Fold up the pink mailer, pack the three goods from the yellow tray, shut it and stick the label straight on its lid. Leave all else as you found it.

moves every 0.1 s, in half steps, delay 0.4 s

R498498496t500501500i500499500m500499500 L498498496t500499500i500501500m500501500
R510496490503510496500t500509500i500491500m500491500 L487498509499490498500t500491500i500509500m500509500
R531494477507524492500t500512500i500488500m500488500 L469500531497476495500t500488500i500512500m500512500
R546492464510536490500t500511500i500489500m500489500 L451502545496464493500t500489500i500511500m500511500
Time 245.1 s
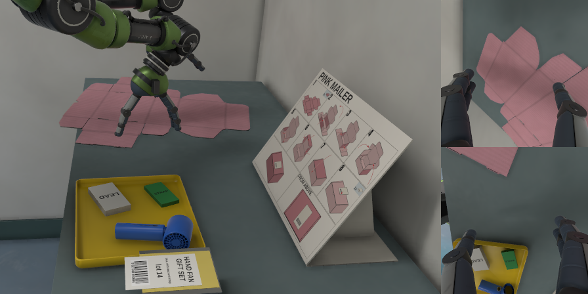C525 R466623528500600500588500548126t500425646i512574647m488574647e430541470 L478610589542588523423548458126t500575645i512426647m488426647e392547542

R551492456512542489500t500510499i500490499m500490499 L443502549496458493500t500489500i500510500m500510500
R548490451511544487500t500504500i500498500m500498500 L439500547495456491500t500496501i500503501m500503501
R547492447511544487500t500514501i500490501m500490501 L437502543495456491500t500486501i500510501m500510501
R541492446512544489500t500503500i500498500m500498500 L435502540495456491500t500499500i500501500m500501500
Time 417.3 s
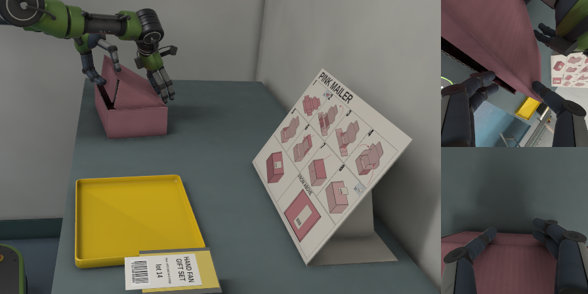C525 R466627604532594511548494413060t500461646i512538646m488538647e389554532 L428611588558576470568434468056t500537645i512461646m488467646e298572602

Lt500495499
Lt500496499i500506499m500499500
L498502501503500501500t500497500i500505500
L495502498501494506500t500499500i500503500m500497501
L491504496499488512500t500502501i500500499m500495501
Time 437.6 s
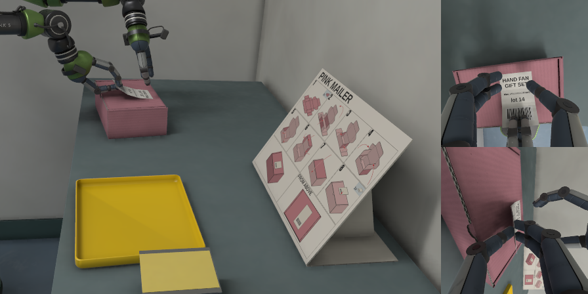C525 R434618588581550530547413518000t500493645i512506646m488506646e331561517 L455613595519598509514507401039t500529645i512472646m488472646e355552602

L488528495t500504501
L491526496t500507502
L494524497i500498501m500498501
L496520497
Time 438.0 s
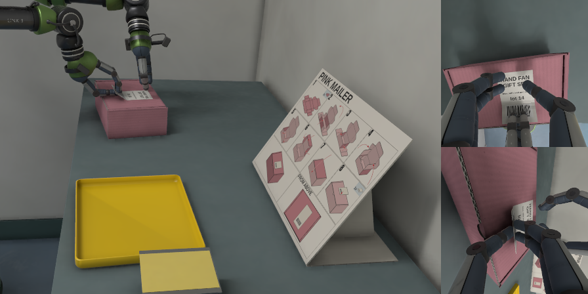C525 R433622587572564527560423523000t500493645i512506646m488506646e338556522 L454618594513599506513505401023t500519643i512479645m488479645e359549602

L496512497
hold
Lt500502501
hold
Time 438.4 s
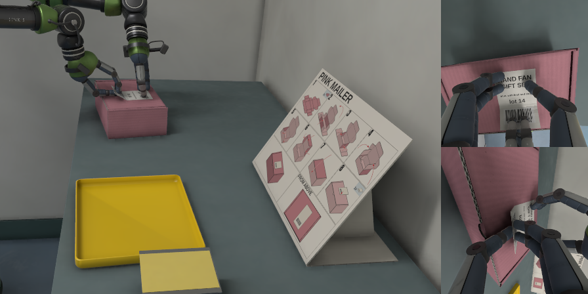C525 R433622587572564527560423523000t500493645i512506646m488506646e339555522 L453622594513599506513504401033t500525645i512475646m488475646e358549602

hold
R499496498t500504498i500496499m500496499 Lt500503501
R502494499t500501500i500499500m500499500
R502494499t500498500i500502500m500502500
R504492500t500499500i500500499m500500499 Lt500504501
R504492500t500499500i500502500m500502500 Lt500504502
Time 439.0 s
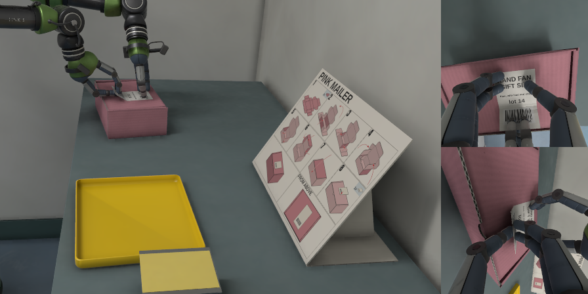C525 R433622587572564527560423523000t500493645i512506646m488506646e339555522 L453622594513599506513504401033t500525645i512475647m488475647e359549602

R502492499t500497500i500503500m500503500
R496494497t500493500i500506500m500507500
R490494494t500492500i500506500 Lt500505502
R485496492t500494500i500505501
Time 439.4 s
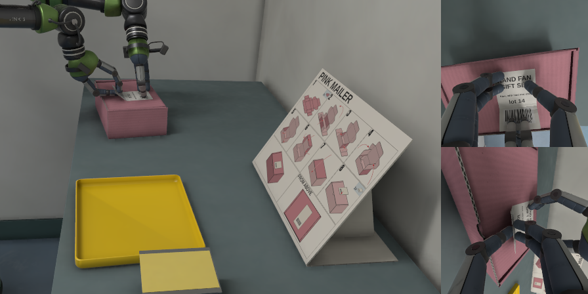C525 R434621588572564527560423523000t500491645i512507646m488507646e339555522 L453622594513599506513504401033t500525645i512475647m488475647e359549602

R479496491t500497499
R474496489
R470494487t500500498 Lt500506501
R468494488t500501498
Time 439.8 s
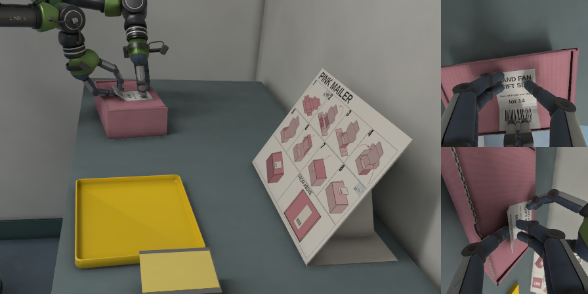C525 R434620588572564527560423523011t500484646i512512646m488512646e339555522 L453622594513599505513504401033t500525645i512475647m488475647e359549602

R468494488t500502498
R470494491t500504499
R470494491
Rt500505498
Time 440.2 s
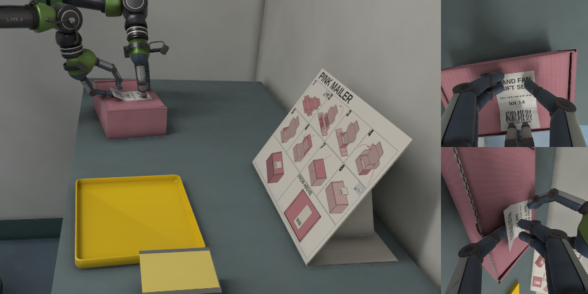C525 R432620586572564527560423522017t500480646i512514647m488514646e336558520 L453622594513599505513503401034t500526645i512475647m488475647e358549602

Rt500505498 Lt500503502
hold
Rt500502499 Lt500502502
Rt500499501
